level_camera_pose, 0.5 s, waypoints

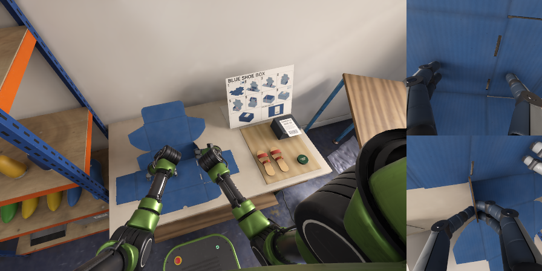R -19 841 472, -48 72 50, -85 -26 -45, 0, tips 0 -6 144, 12 8 146, -12 10 146. L -210 910 367, -1 99 10, -97 1 -25, 120, tips 0 69 146, 12 -68 147, -12 -68 146. Base. Head -16 56. Camera 928, 0 83 56, 100 0 0
R495710368452572550415474455000t500500500i500500500m500500500 L447727342499599510403501475120t500500500i500500500m500500500 B500500500 E500500

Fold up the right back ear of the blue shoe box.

R492711378458588523413468464000t500511495i500492497m500489495 L447731342497599510404500473105t500489502i500525504
